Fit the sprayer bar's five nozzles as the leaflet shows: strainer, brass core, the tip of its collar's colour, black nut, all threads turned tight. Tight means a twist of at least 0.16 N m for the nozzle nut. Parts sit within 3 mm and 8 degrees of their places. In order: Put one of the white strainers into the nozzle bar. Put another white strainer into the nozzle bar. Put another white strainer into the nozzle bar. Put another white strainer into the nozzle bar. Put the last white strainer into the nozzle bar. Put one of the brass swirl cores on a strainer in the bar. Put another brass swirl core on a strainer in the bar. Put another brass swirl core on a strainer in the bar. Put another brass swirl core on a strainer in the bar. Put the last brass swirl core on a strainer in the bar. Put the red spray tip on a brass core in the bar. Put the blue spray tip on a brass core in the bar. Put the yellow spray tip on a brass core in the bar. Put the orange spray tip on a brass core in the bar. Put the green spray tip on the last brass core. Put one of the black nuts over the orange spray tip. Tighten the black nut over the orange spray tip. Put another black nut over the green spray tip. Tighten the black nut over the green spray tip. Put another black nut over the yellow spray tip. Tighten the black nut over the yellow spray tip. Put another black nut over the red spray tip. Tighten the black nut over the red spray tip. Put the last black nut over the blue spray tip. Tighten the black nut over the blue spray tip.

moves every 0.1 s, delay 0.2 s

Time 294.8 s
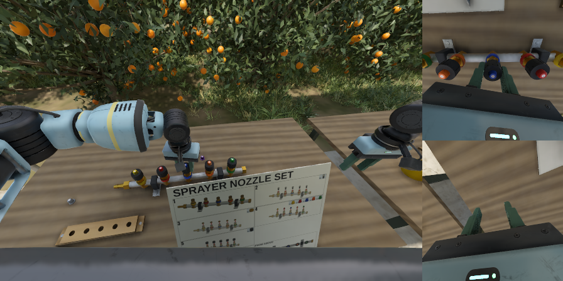C546 R619610318501600501400501500051e643554244 L474622325499600500402499518034e404554299

L499500500500555500500
L499500500500555501500e501497500
L499500500500555501500
L499500500500555500500
L499500500500555500500e500498500
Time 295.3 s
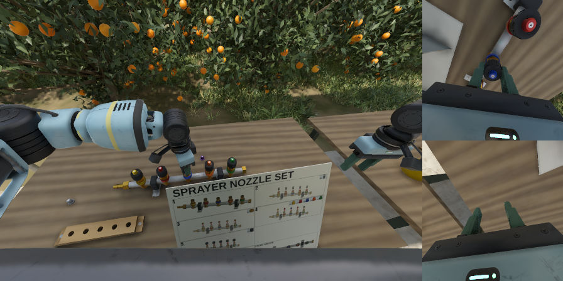C546 R619609318501600501400501500051e643553244 L474622325500600500454500589034e404552298

L499500500500555501500
L499500500500555501500
L499500500500555500500e500498500
L499500500500555500500
L499500500500555500500
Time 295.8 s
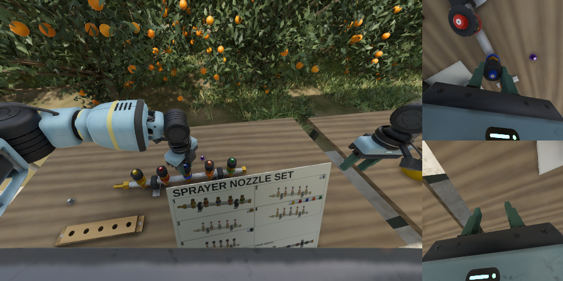C546 R619610318501600501400501500051e643553244 L474622325499600500559501580034e404552299

L499500500500555500500e501498500
L499500500500555501500
L500500500500555500500
L500500500500555500500e500498501
L500500500500554500500
